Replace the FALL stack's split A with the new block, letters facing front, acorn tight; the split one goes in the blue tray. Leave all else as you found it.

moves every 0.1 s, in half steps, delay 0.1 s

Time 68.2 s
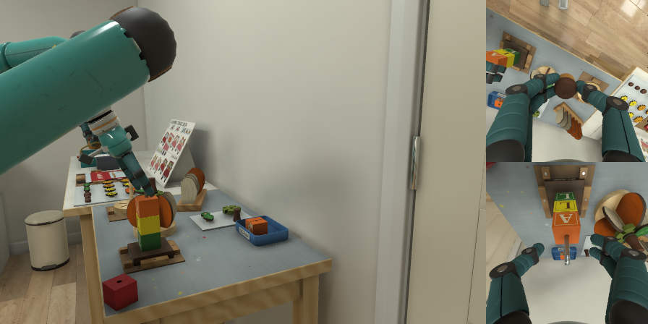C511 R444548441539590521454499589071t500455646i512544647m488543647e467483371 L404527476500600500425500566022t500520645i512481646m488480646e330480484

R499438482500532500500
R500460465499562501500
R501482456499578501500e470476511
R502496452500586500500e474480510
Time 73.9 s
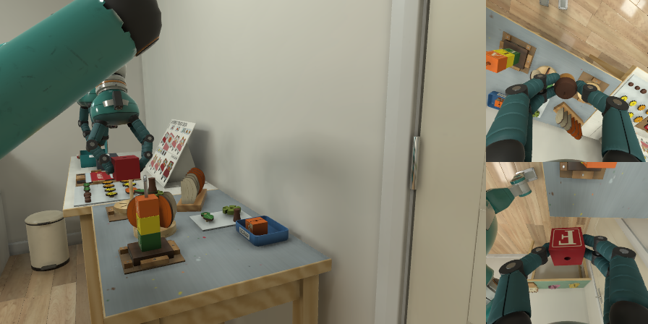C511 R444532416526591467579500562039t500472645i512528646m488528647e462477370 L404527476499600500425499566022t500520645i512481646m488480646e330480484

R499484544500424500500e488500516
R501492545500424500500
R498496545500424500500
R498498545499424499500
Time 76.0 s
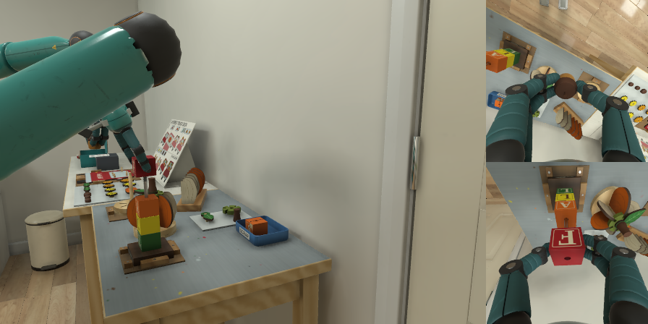C511 R445538441536591519455499589039t500472645i512528646m488528647e469486371 L404527476500600500425500566022t500520645i512481646m488480646e330480484

hold
hold
hold
R500516500e500500500
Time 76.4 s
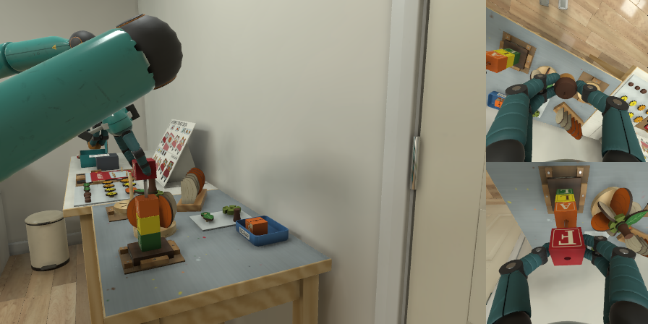C511 R445539441536592519455499589039t500472645i512528646m488528647e469487371 L404527476500600500425500566022t500520645i512481646m488480646e330480484

R500532500
R500542500
R500544500 Lt500485494i500509497
R500536500
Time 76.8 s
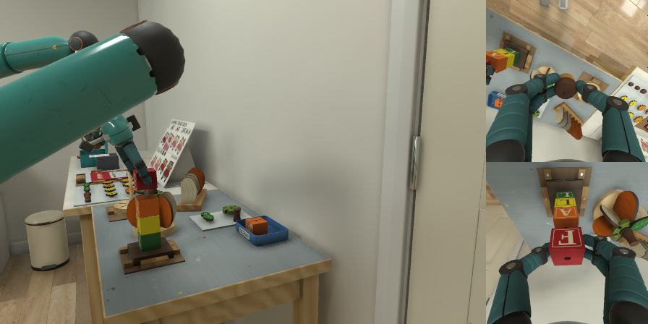C511 R445547441536592519455499589039t500472645i512528646m488528647e470489372 L404527476500600500425500566022t500520645i512481646m488480646e330480484

R500522500
R500510500
R500504500
hold
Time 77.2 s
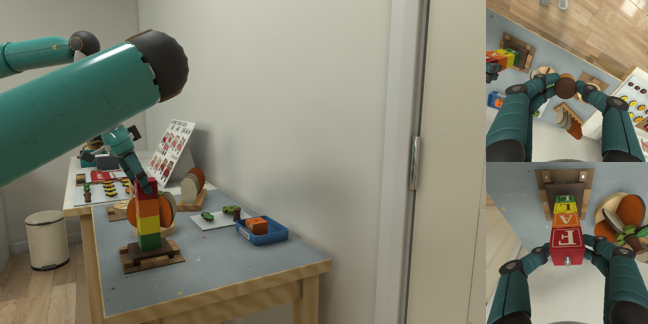C511 R445551441536592519455499589039t500472645i512528646m488528647e471491373 L404527476500600500425500566022t500520645i512481646m488480646e330480484

hold
R500502500t500509498i500493498m500492498
R500504500t500503500i500498500m500497500
Rt500499500i500501500m500501500
Rt500498500i500502500m500502500
Rt500497500i500503500m500503500
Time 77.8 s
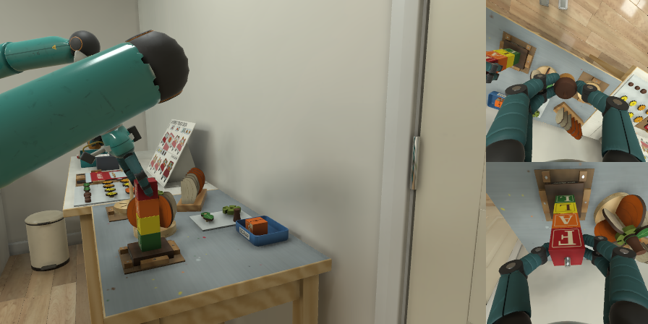C511 R445551441536591519455499589041t500471645i512529646m488528647e471492373 L404527476500600500425500566022t500520645i512481646m488480646e330480484

R500498500t500496500i500504500m500504500
R500478500t500488500i500512500m500512500
R500454500t500488500m500512500
R499436499i500509500
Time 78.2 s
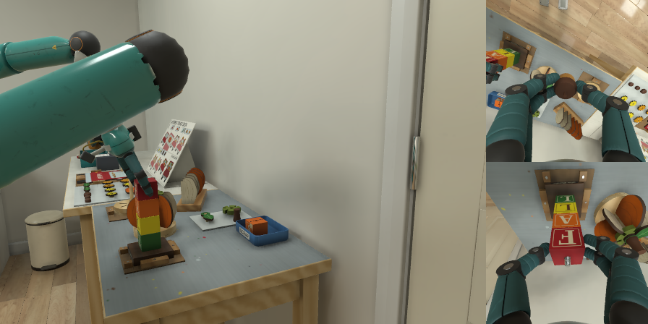C511 R445548441536592519455499589057t500462646i512537647m488536647e470490372 L404527476500600500425500566022t500520645i512481646m488480646e330480484

R502430496e487464485 L503500497
R514440482 L519498485
R526456466 L538498471
R541478444 L560498453
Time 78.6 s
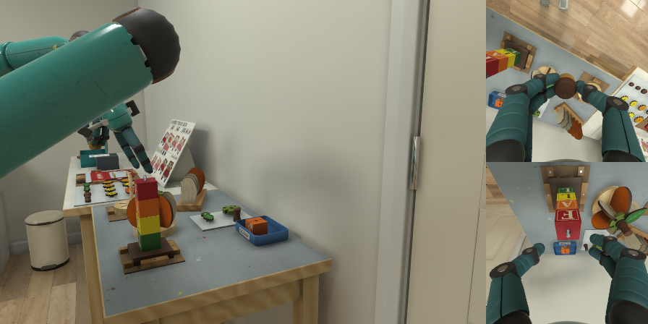C511 R445536440536591519455499589069t500456645i512542646m488542647e469485369 L406526475500600500425500566022t500520645i512481646m488480646e332479484

R551492429 L573496441
R556498422 L579496436
R557498420e532508408 L581496434
R557498420e524508405 L581496434
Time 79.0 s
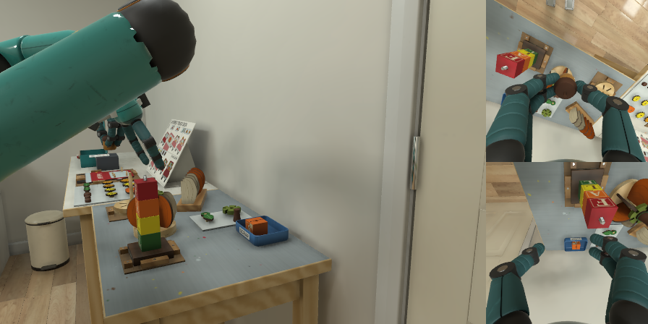C511 R456533425536591519455499589069t500456645i512543646m488543647e477486353 L420526463499600500425499566022t500520645i512481646m488480646e348476479

R557498420 L584496434
R554500423 L581498437
R550498430 L572498442e569496448
R538498446 L551504458
